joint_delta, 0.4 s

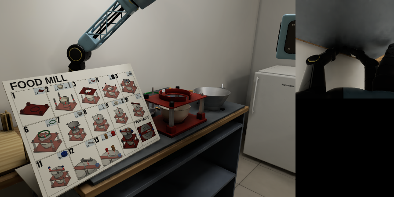R joints 11 79 28 60 -40 30 -77, 986 58 38, 30 10 -95, -18 98 4, 30, tips 0 -28 176, 30 125 157, 0 25 178, -30 124 157. Torso joints 687. Base. Camera 175 722 393, 47 -83 -29, -87 -50 0

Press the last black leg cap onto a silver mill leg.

R501499500503500499500487t500506500i500499500m500492500r500500501 B500500500
